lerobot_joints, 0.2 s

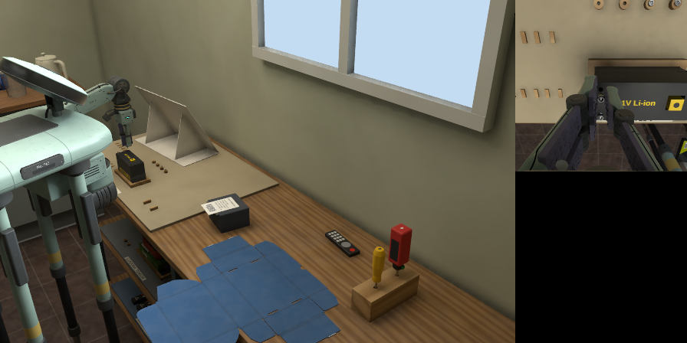R joints -92 108 71 99 -112 -105 3, 592 291 143, 0 0 -100, -28 -96 0, 8. Torso joints 562. Base. Camera -576 -1372 980, 69 57 -45, 62 -78 -3
{"j1.pos": -91.8, "j2.pos": 108.4, "j3.pos": 71.1, "j4.pos": 99.2, "j5.pos": -111.9, "j6.pos": -104.6, "j7.pos": 3.2, "grip.pos": 7, "t1.pos": 561.8, "forward.pos": 0.0, "left.pos": 0.0, "turn_left.pos": 0.0}

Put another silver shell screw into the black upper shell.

{"j1.pos": -91.7, "j2.pos": 108.2, "j3.pos": 71.4, "j4.pos": 99.3, "j5.pos": -111.5, "j6.pos": -104.4, "j7.pos": 3.2, "grip.pos": 4, "t1.pos": 561.7, "forward.pos": -0.2, "left.pos": 0.2, "turn_left.pos": 0.0}
